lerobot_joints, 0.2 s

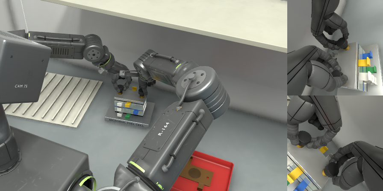R joints 115 19 -125 83 91 -41 47, 629 -46 920, -2 0 -100, 94 34 -2, 13, tips 1 30 101, 21 56 105, 5 55 104, -8 34 51, -18 33 46. L joints 106 26 -109 82 97 -45 14, 612 35 922, -2 2 -100, -74 67 3, 14, tips 22 -27 104, 19 -52 105, 5 -55 105, -8 -34 51, -17 -33 46. Torso joints 617. Base. Camera -169 -349 1575, 74 28 -62, 38 -92 4
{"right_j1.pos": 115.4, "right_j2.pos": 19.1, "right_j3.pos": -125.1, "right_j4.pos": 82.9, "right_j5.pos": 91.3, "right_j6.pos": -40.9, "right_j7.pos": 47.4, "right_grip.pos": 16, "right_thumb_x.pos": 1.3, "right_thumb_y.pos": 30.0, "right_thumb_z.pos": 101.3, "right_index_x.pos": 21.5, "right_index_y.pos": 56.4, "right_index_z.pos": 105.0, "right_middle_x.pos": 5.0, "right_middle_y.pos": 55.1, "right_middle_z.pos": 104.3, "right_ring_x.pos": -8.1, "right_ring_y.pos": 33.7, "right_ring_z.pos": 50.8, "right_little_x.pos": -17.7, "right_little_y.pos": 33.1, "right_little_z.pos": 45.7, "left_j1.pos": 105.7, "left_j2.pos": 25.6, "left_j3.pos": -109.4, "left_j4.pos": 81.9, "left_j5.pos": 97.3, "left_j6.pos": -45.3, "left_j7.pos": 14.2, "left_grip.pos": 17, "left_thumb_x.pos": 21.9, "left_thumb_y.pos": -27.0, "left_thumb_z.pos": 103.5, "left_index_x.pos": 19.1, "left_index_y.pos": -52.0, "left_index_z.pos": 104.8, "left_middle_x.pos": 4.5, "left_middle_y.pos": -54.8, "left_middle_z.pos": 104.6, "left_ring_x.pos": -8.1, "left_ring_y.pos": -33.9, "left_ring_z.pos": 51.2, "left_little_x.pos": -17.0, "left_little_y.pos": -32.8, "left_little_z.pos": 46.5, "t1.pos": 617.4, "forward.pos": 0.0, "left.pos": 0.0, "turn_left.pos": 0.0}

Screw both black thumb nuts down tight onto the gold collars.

{"right_j1.pos": 115.9, "right_j2.pos": 11.0, "right_j3.pos": -125.1, "right_j4.pos": 81.1, "right_j5.pos": 81.7, "right_j6.pos": -59.4, "right_j7.pos": 86.7, "right_grip.pos": 0, "right_thumb_x.pos": 12.9, "right_thumb_y.pos": 36.6, "right_thumb_z.pos": 100.5, "right_index_x.pos": 18.9, "right_index_y.pos": 48.1, "right_index_z.pos": 103.1, "right_middle_x.pos": 4.9, "right_middle_y.pos": 50.5, "right_middle_z.pos": 102.6, "right_ring_x.pos": -8.1, "right_ring_y.pos": 33.7, "right_ring_z.pos": 48.8, "right_little_x.pos": -17.7, "right_little_y.pos": 34.1, "right_little_z.pos": 44.0, "left_j1.pos": 95.4, "left_j2.pos": 23.8, "left_j3.pos": -95.1, "left_j4.pos": 65.6, "left_j5.pos": 117.6, "left_j6.pos": -59.4, "left_j7.pos": -39.0, "left_grip.pos": 0, "left_thumb_x.pos": 8.3, "left_thumb_y.pos": -36.3, "left_thumb_z.pos": 99.9, "left_index_x.pos": 18.5, "left_index_y.pos": -47.2, "left_index_z.pos": 103.3, "left_middle_x.pos": 4.7, "left_middle_y.pos": -48.4, "left_middle_z.pos": 102.6, "left_ring_x.pos": -8.1, "left_ring_y.pos": -33.9, "left_ring_z.pos": 49.4, "left_little_x.pos": -17.3, "left_little_y.pos": -32.9, "left_little_z.pos": 45.2, "t1.pos": 617.8, "forward.pos": 0.0, "left.pos": -0.1, "turn_left.pos": 0.0}
